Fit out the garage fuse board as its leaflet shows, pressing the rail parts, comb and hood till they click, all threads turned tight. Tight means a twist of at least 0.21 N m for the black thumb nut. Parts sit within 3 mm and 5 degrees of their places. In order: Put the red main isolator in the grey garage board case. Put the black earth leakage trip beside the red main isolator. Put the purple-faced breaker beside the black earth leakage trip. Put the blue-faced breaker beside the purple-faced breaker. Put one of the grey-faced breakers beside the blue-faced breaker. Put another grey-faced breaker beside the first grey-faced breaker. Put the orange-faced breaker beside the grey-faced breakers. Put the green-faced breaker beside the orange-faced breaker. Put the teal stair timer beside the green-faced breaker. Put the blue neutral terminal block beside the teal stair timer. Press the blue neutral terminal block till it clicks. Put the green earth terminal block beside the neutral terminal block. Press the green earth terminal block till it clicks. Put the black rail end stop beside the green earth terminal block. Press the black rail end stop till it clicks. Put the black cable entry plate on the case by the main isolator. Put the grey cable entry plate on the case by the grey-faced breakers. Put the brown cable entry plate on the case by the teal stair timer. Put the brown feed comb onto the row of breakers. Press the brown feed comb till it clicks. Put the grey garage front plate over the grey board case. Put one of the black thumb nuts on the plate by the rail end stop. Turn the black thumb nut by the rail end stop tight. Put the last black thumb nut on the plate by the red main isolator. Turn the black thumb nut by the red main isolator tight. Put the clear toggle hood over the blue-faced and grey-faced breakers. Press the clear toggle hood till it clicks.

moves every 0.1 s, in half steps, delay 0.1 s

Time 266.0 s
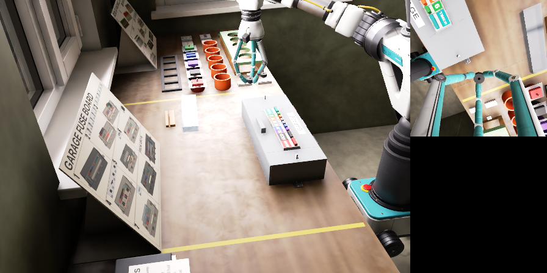C534 R529636535500600500427500568021t500484699i516508700m485508700e562581616

R514490469500404500500
R516490468500404500500e486508480
R516490468500404500500e488502479
R515488466500404500500
R515488466500404500500
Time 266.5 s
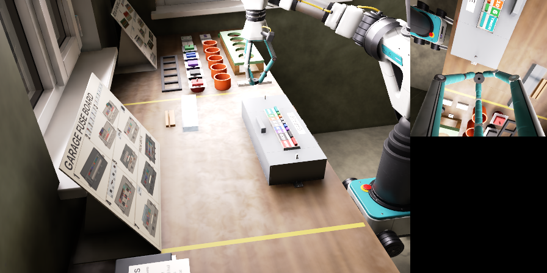C534 R532635528500600500400500500021t500484699i516508700m485508700e558582611

R514490469500406500500
R515494471498410501500
R514500473498422501500
R511508477501436502500e491508486
R507514483501454502500
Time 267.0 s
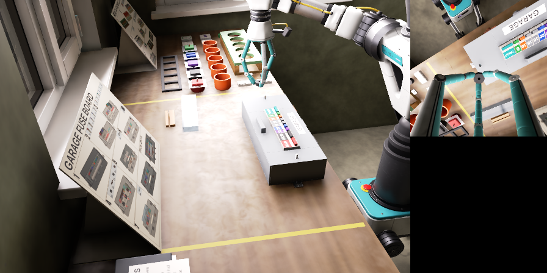C534 R535633521500600499427500431021t500484699i516508700m485508700e554585605

R506518488501470502500
R504514494500484500500
R503508496
hold
R504500498
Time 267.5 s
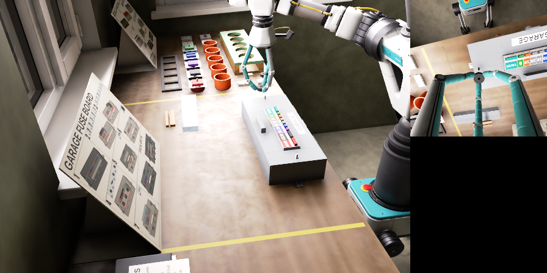C534 R536637520500600500441500419021t500484699i516508700m485508700e554586604

hold
hold
hold
R514500498
R527504496
R525508497
